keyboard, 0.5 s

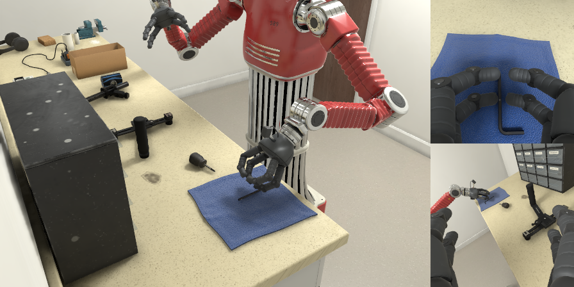R -179 396 1357, 18 25 -95, -94 33 -9, 126, tips 18 -74 147, 18 74 147, -18 74 147, -18 -74 147. L 68 619 791, -68 60 -42, -53 0 85, 9, tips 18 15 132, 18 -10 132, -18 -13 131, -18 13 131. Camera 666, -1 53 85, 100 3 0

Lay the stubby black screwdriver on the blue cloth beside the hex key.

L> a27 r32 w29 i1 e19 l1 z43 thumb 0 8 0 index 0 -11 0 middle 0 -8 0 ring 0 10 0
